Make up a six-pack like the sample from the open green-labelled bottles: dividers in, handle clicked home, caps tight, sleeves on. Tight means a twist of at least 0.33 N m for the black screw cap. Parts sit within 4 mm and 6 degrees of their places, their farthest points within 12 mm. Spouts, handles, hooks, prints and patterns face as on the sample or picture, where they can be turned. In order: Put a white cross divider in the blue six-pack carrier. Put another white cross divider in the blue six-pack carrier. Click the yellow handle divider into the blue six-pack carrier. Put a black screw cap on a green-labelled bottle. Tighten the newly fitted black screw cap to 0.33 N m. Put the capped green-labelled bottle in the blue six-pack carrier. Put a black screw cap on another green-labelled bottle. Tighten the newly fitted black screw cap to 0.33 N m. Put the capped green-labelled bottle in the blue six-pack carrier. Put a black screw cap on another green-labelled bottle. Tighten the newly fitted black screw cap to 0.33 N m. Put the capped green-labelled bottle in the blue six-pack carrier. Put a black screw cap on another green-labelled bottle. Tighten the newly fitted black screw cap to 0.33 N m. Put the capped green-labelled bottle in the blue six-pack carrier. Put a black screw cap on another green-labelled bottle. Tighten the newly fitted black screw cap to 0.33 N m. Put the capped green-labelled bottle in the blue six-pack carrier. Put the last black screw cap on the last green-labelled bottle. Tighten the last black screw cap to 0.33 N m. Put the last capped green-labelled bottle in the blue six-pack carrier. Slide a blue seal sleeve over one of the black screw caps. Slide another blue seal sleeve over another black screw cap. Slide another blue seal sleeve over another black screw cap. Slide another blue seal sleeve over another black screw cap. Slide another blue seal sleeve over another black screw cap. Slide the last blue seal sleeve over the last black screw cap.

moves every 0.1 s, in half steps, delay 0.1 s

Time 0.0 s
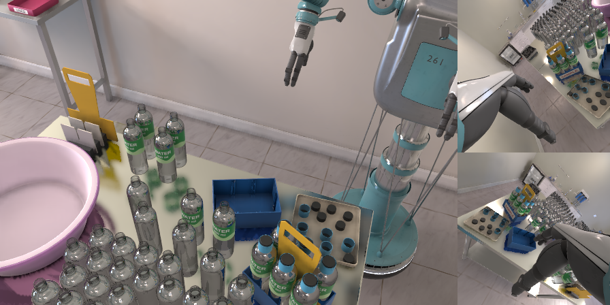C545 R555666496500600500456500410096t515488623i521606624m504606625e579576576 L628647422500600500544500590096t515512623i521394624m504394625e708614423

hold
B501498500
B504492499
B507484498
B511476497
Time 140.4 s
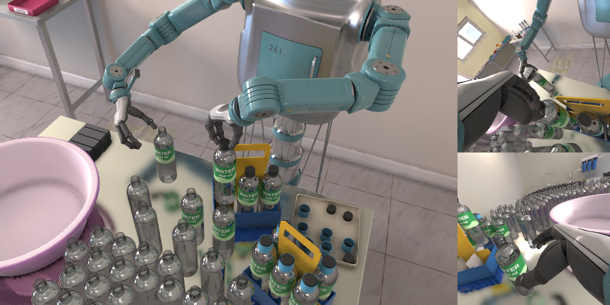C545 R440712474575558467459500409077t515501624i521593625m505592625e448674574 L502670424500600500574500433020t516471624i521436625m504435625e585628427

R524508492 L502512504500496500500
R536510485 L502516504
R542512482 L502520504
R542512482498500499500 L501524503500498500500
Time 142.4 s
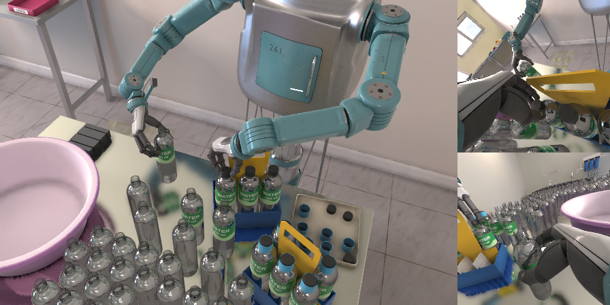C545 R454716468575557466459500409060t515510624i521585625m504585625e451678573 L504697426500600500576500435025t516474625i522434625m504433625e587642427

Lt500506500i500495500m500495500
Li500495500m500495500
Lt500503500
hold
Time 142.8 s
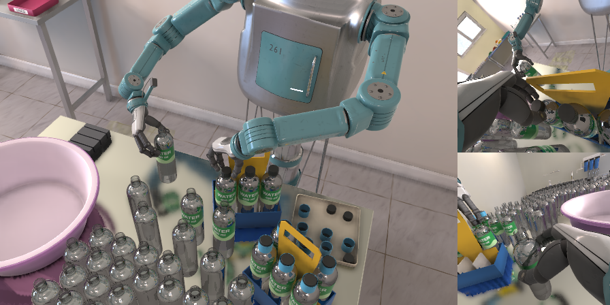C545 R454716468575557466459500409060t515510624i521585625m504585625e451678573 L504697426500600500576500435035t516479625i522429626m504428625e587642427

Rt500505500i500495500m500496500 L500496500
Rt500506500m500495500 L500484500
Ri501500500m500495500 L505472496500498500500t500499500m500501500
Rt500503500i500498500m500499500 L516462486500492500500
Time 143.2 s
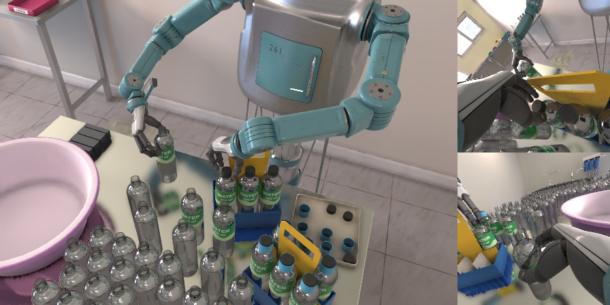C545 R454716468575557466459500409055t515512624i521582625m504582625e451678573 L504695426500600500576500435036t516479625i522428626m504427625e588640427

Rt500511499i500492499m500497499 L533460471500484500500
Rt501520498i499486499m500494499 L553468453500474500500e564476481
Rt501522497i499485499m500492499 L572478446500468500500e589480483
Rt501523496i499484498m500491498 L587494453500464500500e603488487
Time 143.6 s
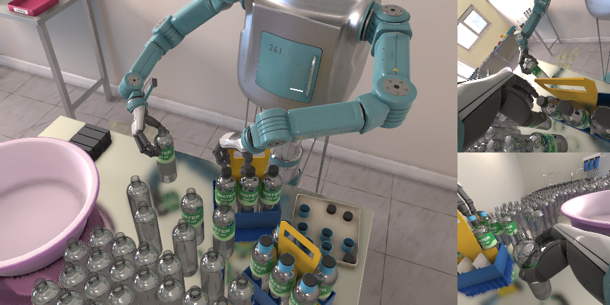C545 R454716468575557466459500409052t515514624i521582625m504582625e451678573 L512688419500600500584500446035t516478625i522428626m504428625e601636423

R500496500i500483498 L593512469500464500500e612498495
R502490501 L595530489500468500500e611504504
R504480500t502522496i500484498 L595544504502470501500e608506512
R514468500 L595548511502472501500
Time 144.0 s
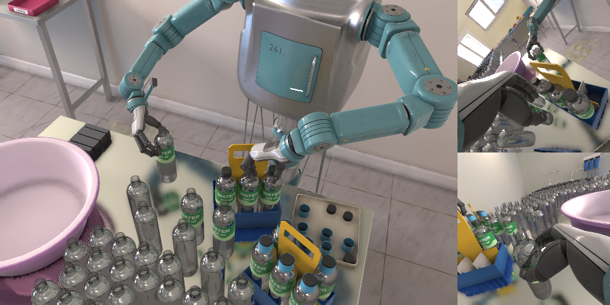C545 R454715468575557467459500409051t514514624i521580625m504581625e451677574 L532692414500600499595500469035t516478625i522428626m504428625e625636424

R532462499 L593550514501472498500
R549462498e486474517 L591554518501472498500
R565470499 L588556523500472500500
R575484501t505523496m500492499 L585560530500472500500
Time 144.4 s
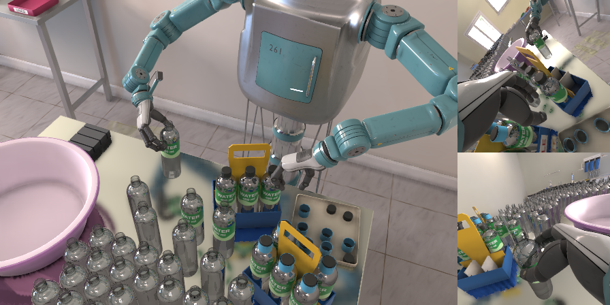C545 R462708468575557466459500409051t514514624i521580625m504581625e448673577 L551703417500600500599500490035t516478625i522428626m504428625e644638430

R583496501 L580562534500474500500
R585500500 L576564537500474500500
R585498500 L572566539500474500500
R585498500 L572568543501474498500
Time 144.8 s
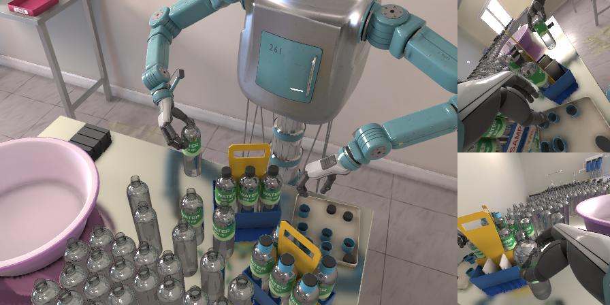C545 R480707468575557466459499409051t515514624i521580625m504581625e449674578 L568716424500600500600500510035t516478625i522428626m504428625e658640440

R583500501501500498500 L567566543500476500500
R577510499 L562560540500478500500
R563518498 L554550534500482500500
R546524498 L537534524500486500500
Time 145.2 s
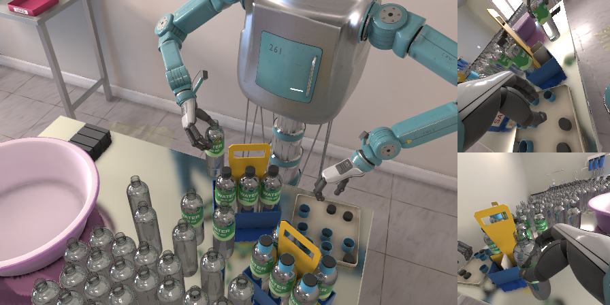C545 R497709468575557467459500409051t515514624i521580625m504581625e456682577 L582729433500600500596500527035t516478625i522428626m504428625e666642447

R532524499 L520520513500492500500
R517520499
R509516501 L503502499
R502514501
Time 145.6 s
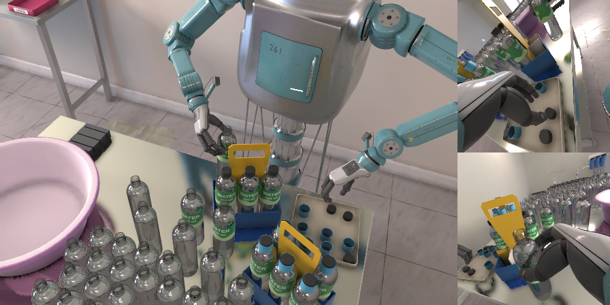C545 R503714468575557467459500409051t515514624i521580625m504581625e460686577 L586733436500600500595500531035t516478625i522428626m504428625e667642448

R500510500
R500504500
hold
hold
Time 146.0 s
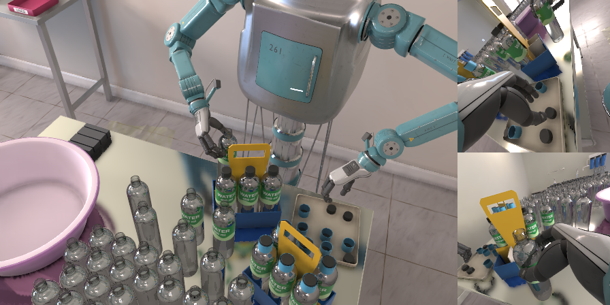C545 R503715468575557467459500409051t516514624i521580625m504581625e460686577 L586733435500600500595500531035t516478625i522428626m504428625e667642448

hold
hold
L500510500
L500520500
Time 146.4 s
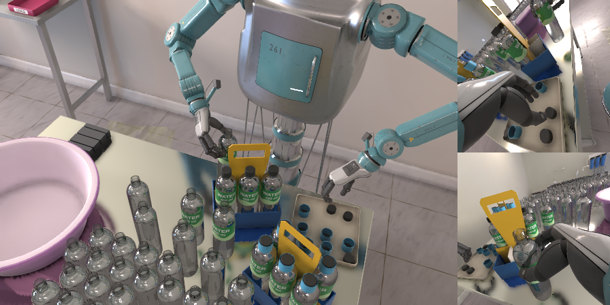C545 R503715468575557467459500409051t516514624i521580625m504580625e460686577 L586733435500600500595500531035t516478625i522428626m504428625e667643448

L498532499
L498538499
Rt501523496i499485498 L500538500
L500534500
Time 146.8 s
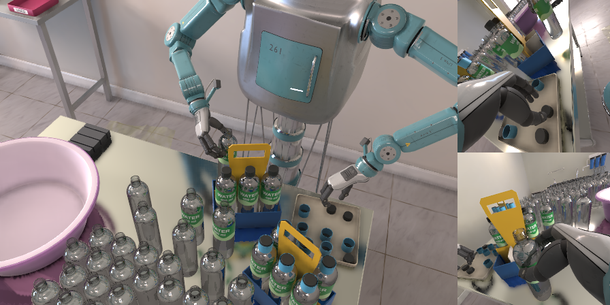C545 R503716468575557467459500409051t516514624i521580625m504580625e460686577 L586740435500600500595500531035t516478625i522428626m504428625e665647447

L500532500
L500530500t499496500i500503500m500503500
L500526500t499494500i500506500m500505500
L500520500t500494500m500505500
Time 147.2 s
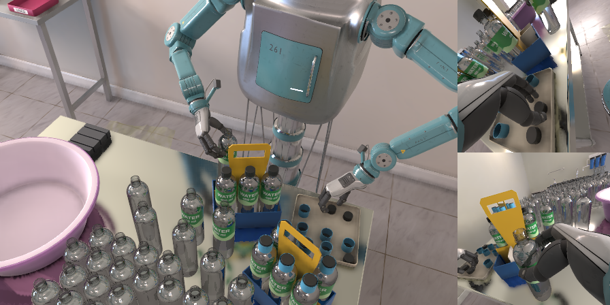C545 R503715468575557467459500409051t516514624i520580625m504580625e460686577 L586747435500600500595500531031t515476625i522430626m504430625e663651446

L498510499t500494500i500506500m500505500
Lt500494500i500506500m500505500
Lt500498499i499501499m500501499
Lt501490497i499505498m500503498
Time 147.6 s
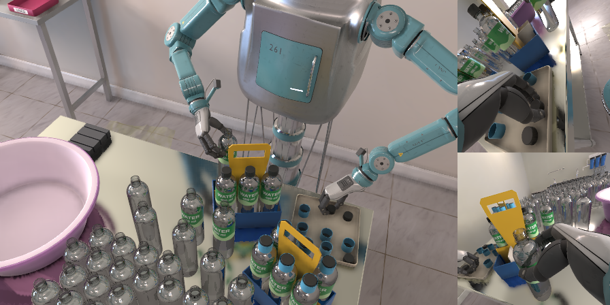C545 R503715468575557467459500409051t516514624i520580625m504580625e460686577 L586748435500600500595500531022t515473625i522435626m504435626e662652446

Lt502481494i499510497m500505498
Lt502477492i499514495m500507497
L500500500t501481494i499512496m500507498
Rt500523496m501493499 Lt501486496i500510497m501506498
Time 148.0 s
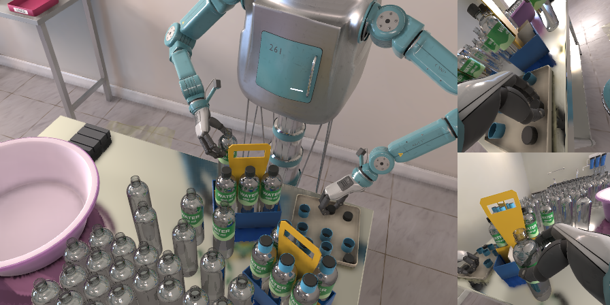C545 R503715468575557467459500409051t516514624i520580625m504580625e460686577 L586749435500600500595500531020t516470624i521436625m504434625e662652446

L500498500
L500488500
L500474500
L491454504501498498500
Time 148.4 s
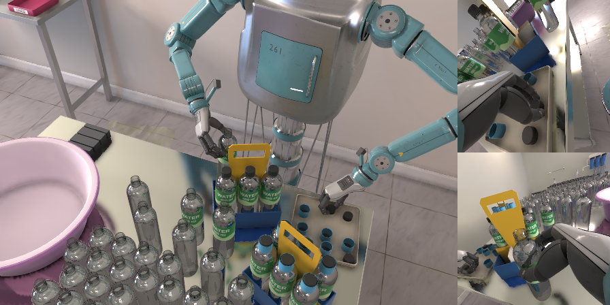C545 R503715468575557467459500409051t515514624i521580625m505581625e460686577 L586747435500600500595500531020t515471624i522436625m504434625e663650446

L476440508501494498500
R498500499 L450438518504490498500e490490486
L427444525506488499500e469506473
L414446531507486497500
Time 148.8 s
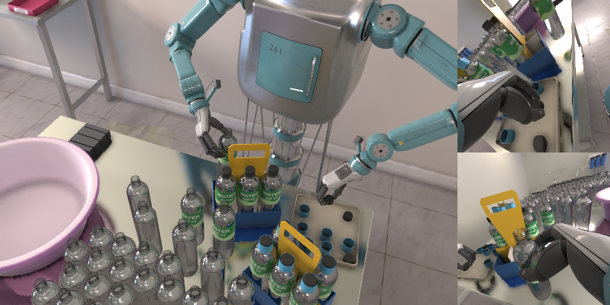C545 R503715468575557467459500409051t515514624i521580625m505581625e460686577 L578735438501600502593498536020t515471624i522436625m504434625e661648444

L413444532507484497500t501483495i499511497
L413442532508484498500t501481494i499512497m500507498
L414442531508484498500t501479493i499514496m500508497
L416440532507484497500
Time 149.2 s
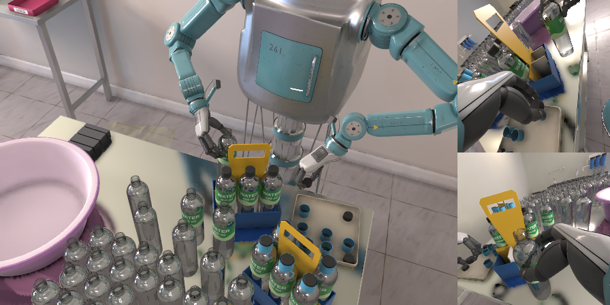C545 R503715468575557467459500409051t515514624i521580625m505581625e460686577 L560723445502600508588494546020t515470624i522436626m504434625e647654436

L417438533507482497500e404516460
L420436532508482498500e398506463
L421436530508482498500
L421434530507482497500
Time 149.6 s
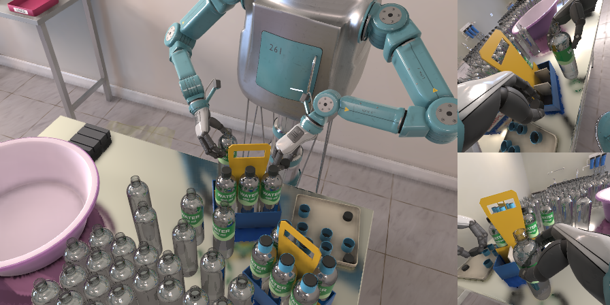C545 R503715468575557467459500409051t515514624i521580625m505581625e460686577 L543710452503599514582490557020t515470624i522436625m504434625e626656428

L422434533507482497500
L420436532508482498500
L416442532509480496500e383482501
L410456530509478496500e381478512
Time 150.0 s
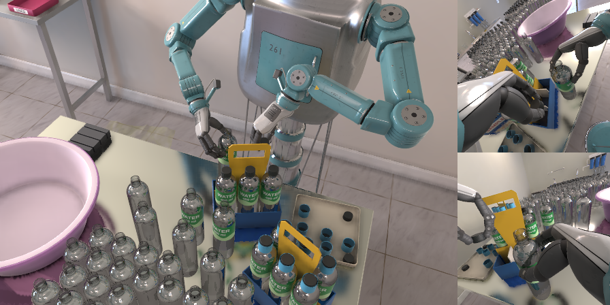C545 R503715468575557467459500409051t515514624i521580625m505581625e460686577 L526696459503598520573485567020t515470624i522436625m504434625e601654427

L405468527509478496500e389486522
L414480523508480498500e405494530
L432490518507484500500e431496527
L459504509
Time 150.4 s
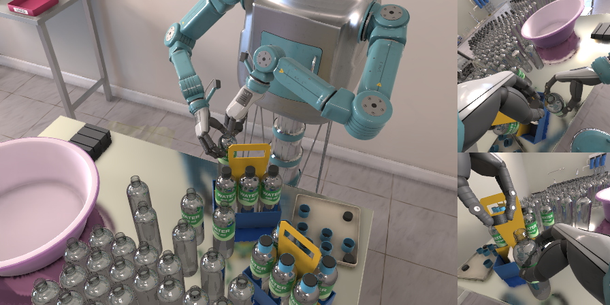C545 R503715468575557467459500409051t515514624i521580625m505581625e460686577 L507690465502596526561478576020t515470624i522436625m504434625e581652432

L482516503502496501500
L497516501t501486496i498509497m500506498
hold
Li499509497
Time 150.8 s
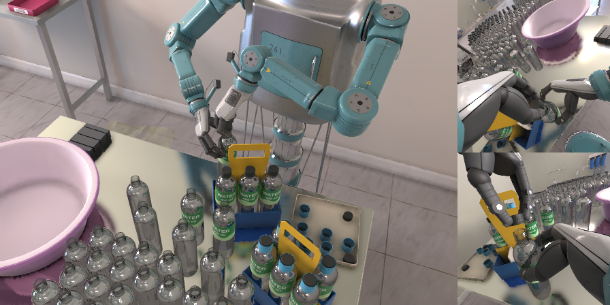C545 R503715467575557467459500409051t515514624i521580625m505581625e460686577 L504692466501596528559477577020t515471624i521436625m504434625e580653433

L500500500
hold
hold
hold
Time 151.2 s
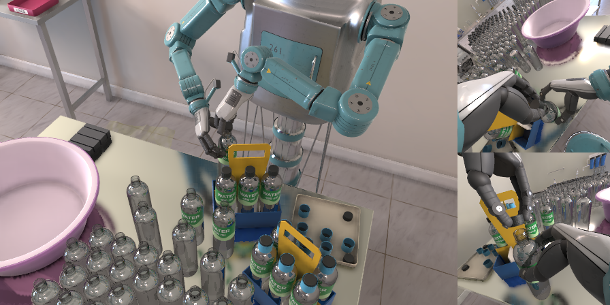C545 R503715468575557467459500409051t515514624i521580625m505581625e460686577 L504692466501596528559477577020t515471624i521436625m504434625e580653433

L498502499
L498506499
L498510499500502500500
L498512499
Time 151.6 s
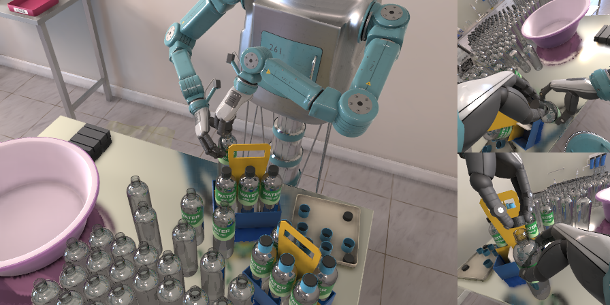C545 R503715468575557467459500409051t515514624i521580625m505581625e460686577 L503693466501596528560477577020t515471624i521436625m504434625e580654433

L500510500
L500506504
L499504509
L500504512490500501500
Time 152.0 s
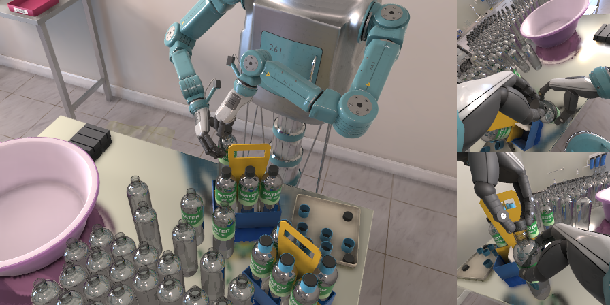C545 R503715468575557467459500409051t515514624i521580625m505581625e460686577 L503695466501596528560477577020t515471624i521436625m504434625e580655434

L501504513474500500500
L500504512464500501500
L499506509462500500500
L500508504473500502500
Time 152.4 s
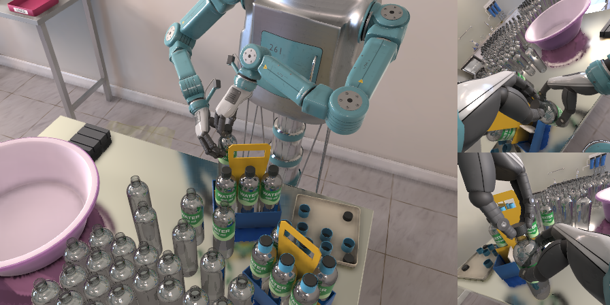C545 R503715468575557467459500409051t515514624i521580625m505581626e460686577 L503696468501600506560495580020t515471624i521436625m504434625e573653437

L499508502487500501500
L500508500
L500510500
hold
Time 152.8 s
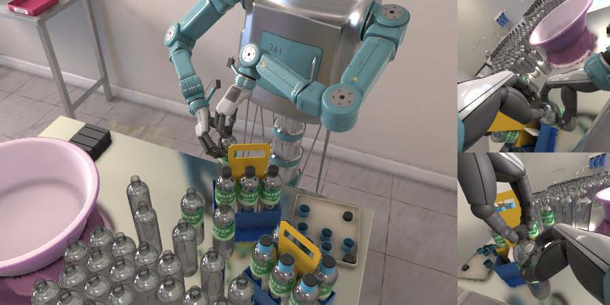C545 R503715467575557467459500409051t515514624i521581625m505581626e460686577 L503698468500600500560500580020t515471624i521436625m504434625e572653438

Lt501485496i499510497
Lt501482494i499511496
Lt501480493i499513495m501507497
Lt502479493m501508497
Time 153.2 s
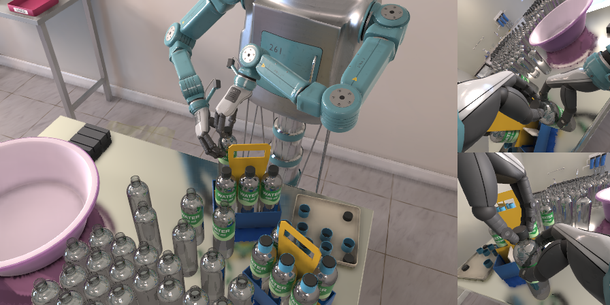C545 R503715468575557467459500409051t515514624i521581625m505581626e460686577 L503698468500600500560500580020t515470624i521436625m504435625e572653438

Rt502528494i500482497m500491498 L500502500500524500500t502475491i499516495m501509497
Rt502529493i500481497m500490498 L503502499500564500500t502476492i499515495e546474465
L503502499500590500500t502473490i499517494
Ri499480497 L506502499501598498500
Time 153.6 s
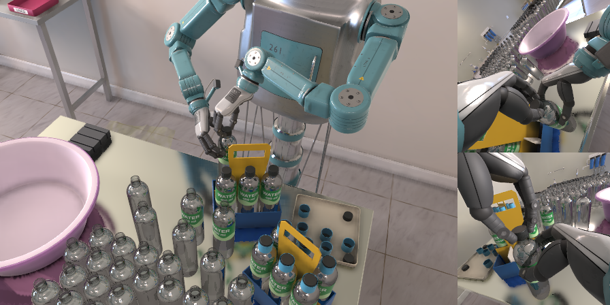C545 R503715468575557467459500409051t516515624i521581625m505581625e460686577 L504698468500600499585500552019t515470624i521437625m504435625e580649432

L503502499501600498500m501510496
L503502499500600500500
L503502499502596501500e533460481
L501502498502588501500e512454489
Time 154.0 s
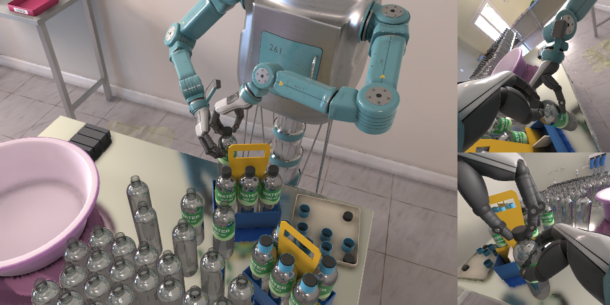C545 R503715468575557467459500409051t516515624i521580626m505581625e460686577 L504698468501600499599499484019t515470624i521437625m504435625e590643426

L499502497502582501500
L499502497502578501500
L499502497502578501500
L500502496500584500500
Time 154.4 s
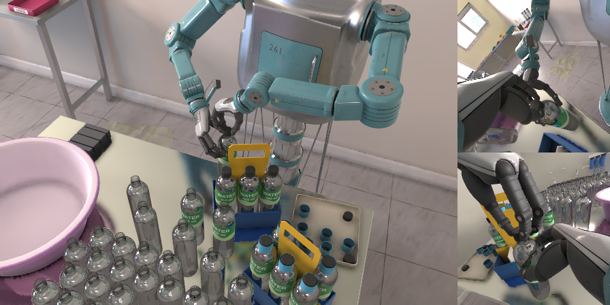C545 R503715468575557467459500409051t516515624i521581626m504581625e460686577 L505698467500600500574499433019t515470624i521437625m504435625e588641427

L499502497500594500500
L499502497500598500500
L498502499500600500500
L498504499500600500500e413496551
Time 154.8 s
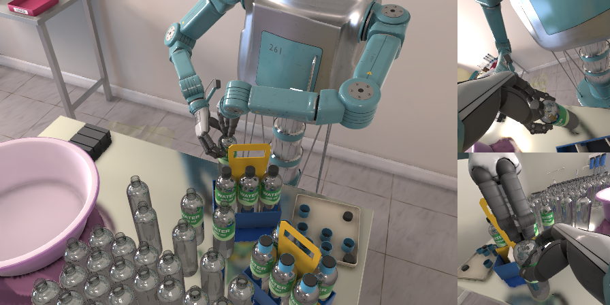C545 R503715467575557467459500409051t516515624i521581626m504581625e460686577 L505698467500600500514500401019t515470624i522437625m504435625e574645434

L498504499500600500500t502475490i499516494m500509496
L498502499500576500500t501487497i499508498m500505499
Lt500501500i500499500m501500500
L501502498498510499500m500499500
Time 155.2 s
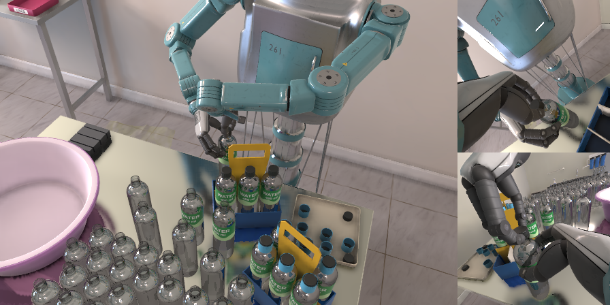C545 R503715468575557467459500409051t516515624i521581626m504581625e460686577 L504698467499600501464501407021t515472624i522436625m504435625e561644443

Lt499501500i500498500m500498500
Lt499501500i500498500m500497500
Lt499503500i500497500m500496500
L499502502500472500500t500505500i500495500m500495500
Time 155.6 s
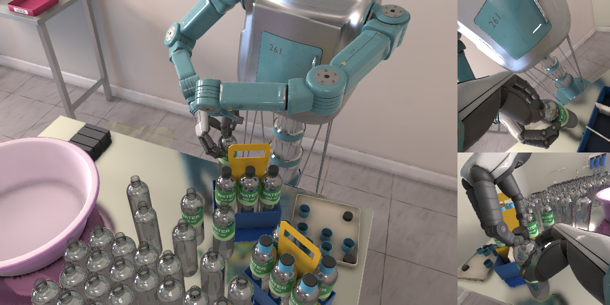C545 R503715468575557467459500409051t516515624i521581626m504581625e460686577 L505698466500600500463500407026t515474624i522433625m504431625e561644443

L499502502500428500500t500504500m500498500e561506453
L502500501500400500500
L502498501500390500500
L501498503502392501500e591488451
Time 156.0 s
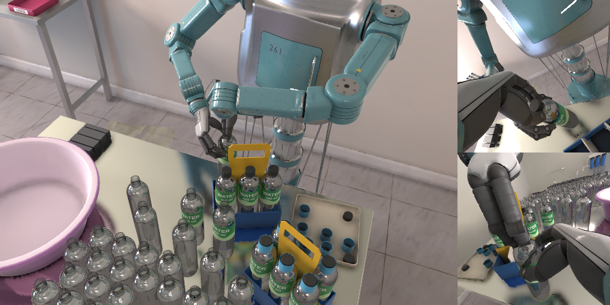C545 R503715467575557467459500409051t516515624i521581626m504581625e460686577 L505699467500600499525499403033t515477624i522429625m504429625e576645432

L498498503502400501500
L499500502502408501500i499500500
L499500502501414503500
L501500503502420501500e525480490
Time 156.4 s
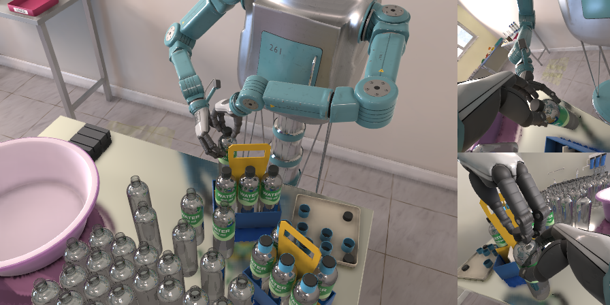C545 R503715468575557467459500409051t516515624i521581626m504581625e460686577 L504699467500600499581499441033t515478624i521429625m504429625e588638426

L500498504502420501500
L499500502500418500500
L496500500500414500500
L494500498502406501500
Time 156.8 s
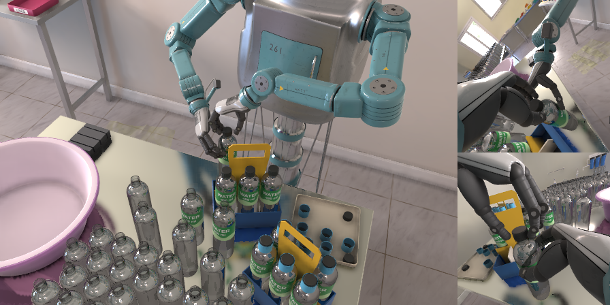C545 R503715468575557467459500409051t516515624i521581626m504581625e460686577 L504699467501600499600499496033t515478624i521429625m504429625e589640427

L497498498501396503500
L497498498499390502500
Rt500529493 L497498498500390500500e419530546
L497500501500424500500
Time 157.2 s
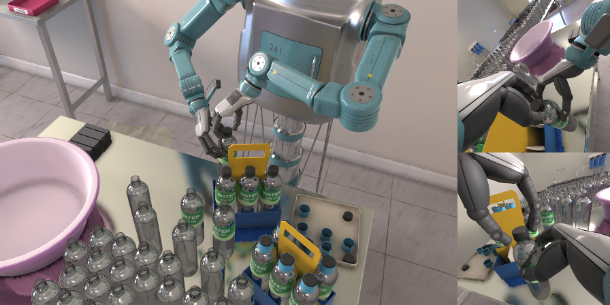C545 R503715468575557467459500409051t516515624i521581626m504581625e460686577 L504698467500600501574500567033t515478624i521429625m504429625e576648433

L500500500498468499500
L501502498498492499500
hold
hold
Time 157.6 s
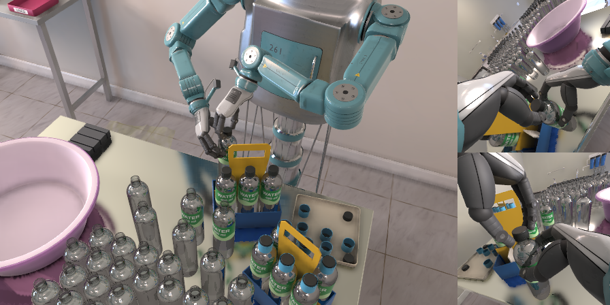C545 R503715467575557467459500409051t515515624i521581626m504581625e460686577 L504698467500600500564500577033t515478624i521429625m504429625e573649436

hold
hold
L501498498500502500500t500498500i500501500m500502500
L499498497t500495500i500504500m500505500
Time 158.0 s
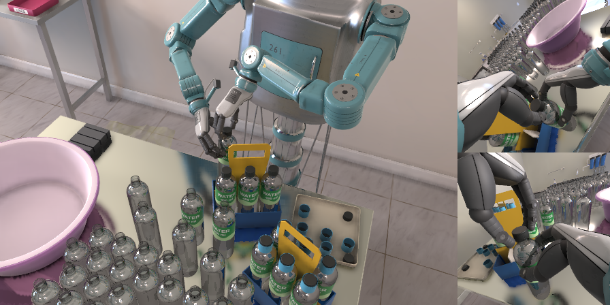C545 R503715468575557467459500409051t515515624i521581626m504581625e460686577 L504698467500600500564500577033t515477624i521429625m504429625e573649435

Lt500495500
Lt500495500i500504500m500505500
Lt500501500i500504500m500505500
Lt500501500i500504500m500505500
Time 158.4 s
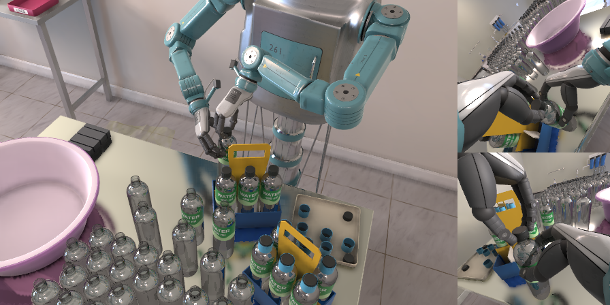C545 R503715467575557467459500409051t515515624i521581626m504581626e460686577 L504698467500600500565500576024t515474625i521434625m504435625e573649435

Lt501494499i500502500m500501500
L500502500500506500500t502481495i500507498m500503498
L500502500500540500500t503472491i500513495m500506497
L501500498500576500500t503471489i499517494m500509496
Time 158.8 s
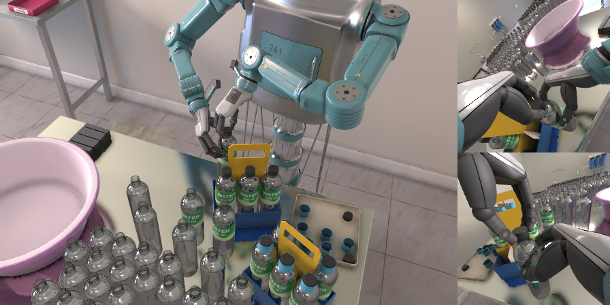C545 R503715468575557467459500409051t515515624i521581626m504581626e460686577 L503698467500600500573500568020t516471624i521435625m504436625e575648434

L504500498500594500500i499518494m501510496e570470461
L503500499500598500500t501473490m501510496
L500500500500600500500
L500502500501598498500e530458483
